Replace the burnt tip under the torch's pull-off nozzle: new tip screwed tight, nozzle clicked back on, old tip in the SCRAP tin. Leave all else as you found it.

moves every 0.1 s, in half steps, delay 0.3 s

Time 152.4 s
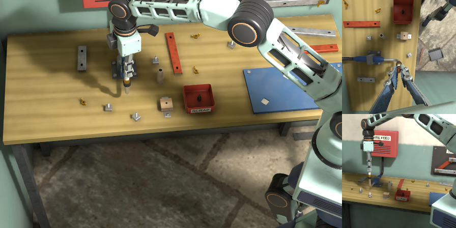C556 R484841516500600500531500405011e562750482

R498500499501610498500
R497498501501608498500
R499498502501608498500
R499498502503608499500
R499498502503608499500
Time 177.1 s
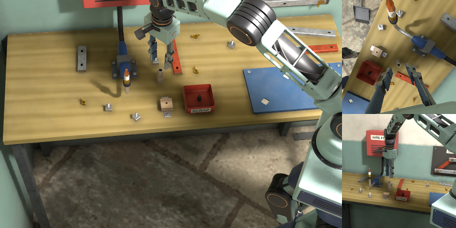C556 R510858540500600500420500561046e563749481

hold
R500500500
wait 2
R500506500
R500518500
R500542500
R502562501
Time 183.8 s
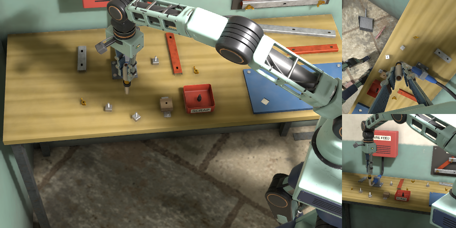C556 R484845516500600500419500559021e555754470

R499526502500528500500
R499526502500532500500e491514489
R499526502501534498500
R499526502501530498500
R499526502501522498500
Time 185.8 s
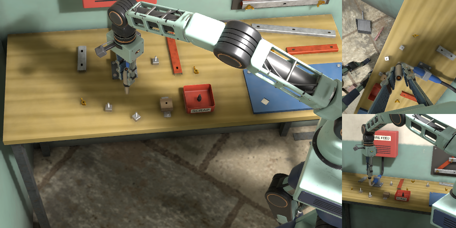C556 R484849516500600500422500563021e554757470

R499508502
R499502502
R499498502
R499496502
hold
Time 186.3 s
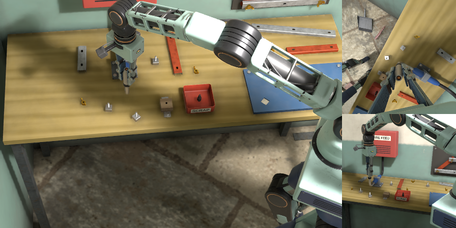C556 R484849516500600500420500560021e554756470

hold
R499498502
R499500502502498501534
hold
hold
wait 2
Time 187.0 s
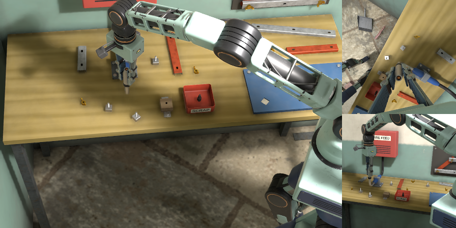C556 R484849516500600500420500560025e554755469

hold
R501500498
R501496498
R500488500
R500470500
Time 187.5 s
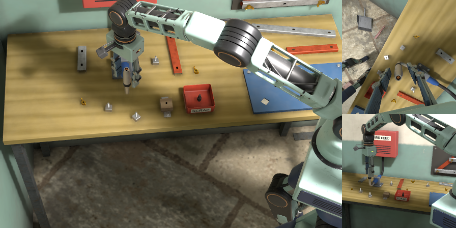C556 R484849516500600500419500559055e554755469

R500450500
R500432500
R500424500
R499434502
R500452500
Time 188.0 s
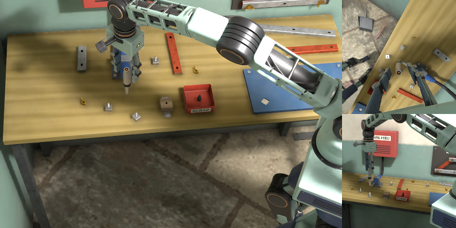C556 R484841516500600500419499559055e556753469

R500474500
R500486500
hold
hold
hold
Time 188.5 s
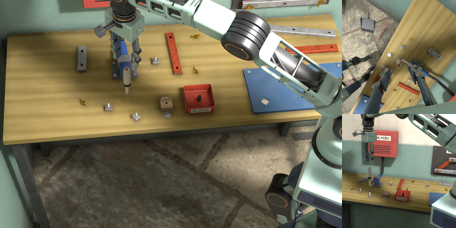C556 R484827516500600500419499559055e558748469

R498500499
hold
R500500500
hold
hold
hold
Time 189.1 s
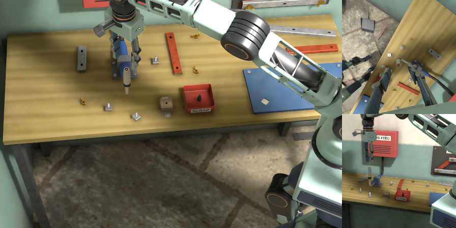C556 R484827516500600500419500559055e558749469

hold
hold
hold
hold
hold
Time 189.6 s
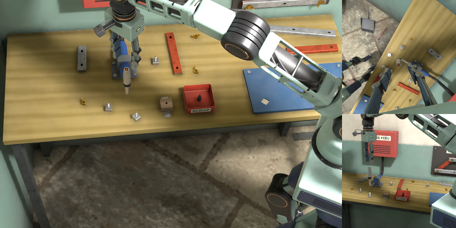C556 R484827516500600500419500559055e558748469

hold
hold
hold
hold
hold
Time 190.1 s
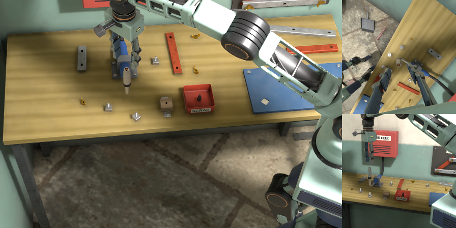C556 R484827516500600500419500559055e558748469

done
